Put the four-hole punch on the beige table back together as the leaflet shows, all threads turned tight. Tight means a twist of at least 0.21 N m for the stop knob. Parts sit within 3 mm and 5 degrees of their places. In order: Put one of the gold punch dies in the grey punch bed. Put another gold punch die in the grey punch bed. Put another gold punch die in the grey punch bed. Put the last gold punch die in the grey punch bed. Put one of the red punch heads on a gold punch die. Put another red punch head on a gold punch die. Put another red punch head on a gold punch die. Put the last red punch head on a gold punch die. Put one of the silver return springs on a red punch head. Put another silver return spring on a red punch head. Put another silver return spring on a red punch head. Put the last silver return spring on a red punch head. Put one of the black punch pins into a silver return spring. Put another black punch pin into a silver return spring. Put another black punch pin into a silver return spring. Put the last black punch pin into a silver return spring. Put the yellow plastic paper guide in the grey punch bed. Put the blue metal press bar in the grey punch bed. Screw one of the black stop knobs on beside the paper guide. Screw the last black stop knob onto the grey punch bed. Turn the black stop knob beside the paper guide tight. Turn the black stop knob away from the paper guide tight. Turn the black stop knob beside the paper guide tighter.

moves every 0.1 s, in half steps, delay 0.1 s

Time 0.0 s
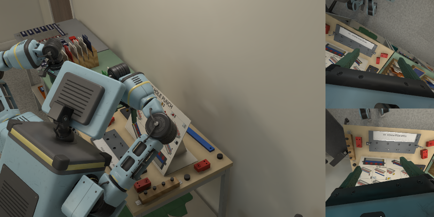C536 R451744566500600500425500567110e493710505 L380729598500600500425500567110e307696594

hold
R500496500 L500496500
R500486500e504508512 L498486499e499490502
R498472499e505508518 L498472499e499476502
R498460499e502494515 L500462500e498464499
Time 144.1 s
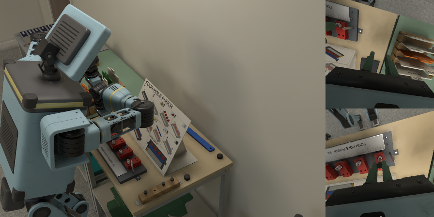C536 R418794610501600500447500585015e472731555 L403775653500600502449499586030e334712688

R500526500
R500524500
R500522500
R500520500
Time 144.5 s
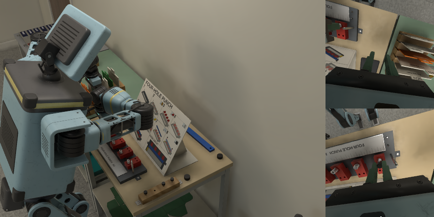C536 R418799610501600500447500585015e471734555 L403775653500600502449499586030e334712688

R500512500
hold
hold
R500502500500500500510
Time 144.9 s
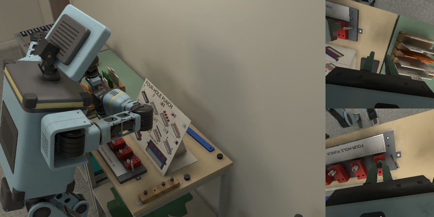C536 R418801610501600500447500585015e471735555 L403775653501600502449499586030e334712688

hold
hold
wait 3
R500486500
R504472498
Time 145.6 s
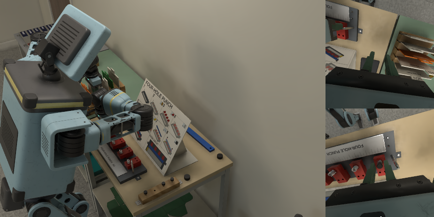C536 R418801610501600500447500585025e471735555 L403775653500600502449499586030e334712688

R515456488e522470488
R530450471e536464473
R551462452e552474447 L500500500
R569484435499500502503e561486425
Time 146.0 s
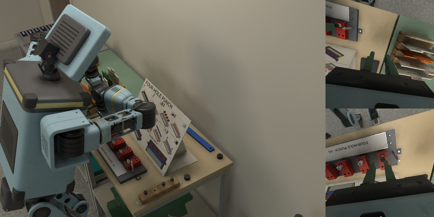C536 R421793607501600500447500585025e475730552 L403775653501600502449499586030e334712688

R578496428e561490413
R579496427e556488407
R578494428e549488403
R578496428e541486401
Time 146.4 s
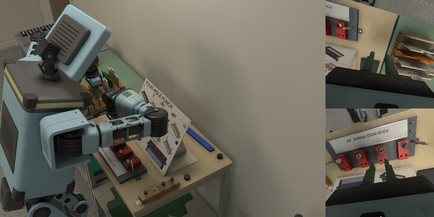C536 R435790594500600500447500585028e488727534 L403776653500600502449499586030e334712688

R579496427e536486397
R579496427e528486395
R578496428e519486394
R580494429e510482393
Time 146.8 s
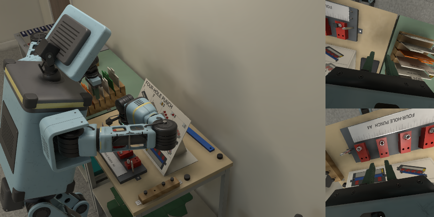C536 R454789576500600500447500585028e495724511 L403776653500600502449499586030e334712688

R578496428e504488392
R579496427e496486396
R579496427e490486399
R578494428e484486405
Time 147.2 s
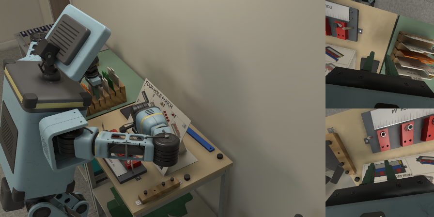C536 R468789562500600500447500585028e496721488 L403776653500600502449499586030e334712688

R578496428e480488412
R578496428e475490419
R579496427e472490424
R576502432
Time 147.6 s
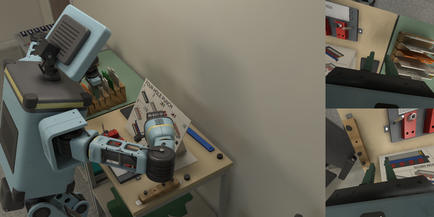C536 R487787544499600500447500585028e491718468 L403776653500600502449499586030e334712688

R554532451
R530556471
R513554487
R504536498
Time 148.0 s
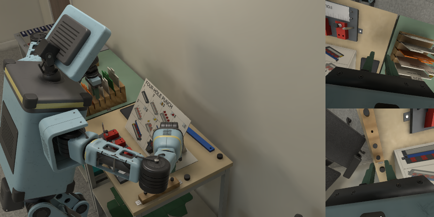C536 R498792533499600500447500585028e487720459 L403775653501600502449499586030e334712688

R502518501
hold
hold
hold
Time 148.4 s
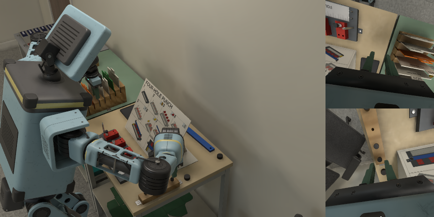C536 R500798532500600499447500585028e487722460 L403775653500600502449499586030e334712688

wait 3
R500508500
R498520499
R498532499
R500538500
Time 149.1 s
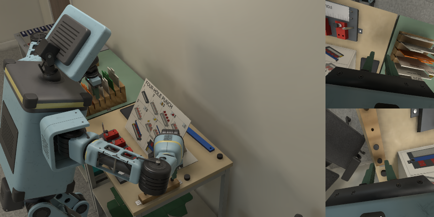C536 R499800532500600499447500585028e487722460 L403775653500600502449499586030e334712688

R500534500
R500524500
R500512500
R500504500
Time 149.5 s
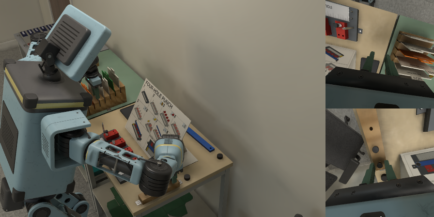C536 R499808532499600499447500585028e487725461 L403775653500600502449499586030e334712688

hold
R500500500500500500472
hold
hold
hold
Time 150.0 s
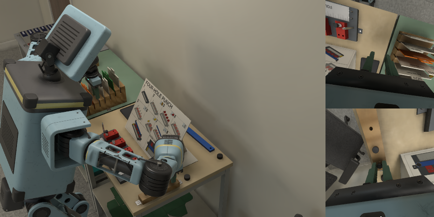C536 R499808532500600499447500585016e487725461 L403775653500600502449499586030e334712688

hold
hold
R500488500
R500474500e501484498
R499454502
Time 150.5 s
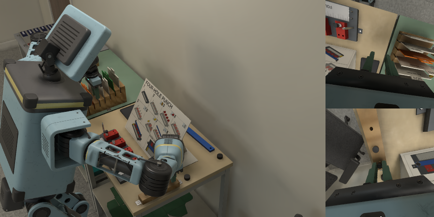C536 R500806532500600499447500585015e487725461 L403775653500600502449499586030e334712688

R495442504
R476440520
R452448539
R432464556
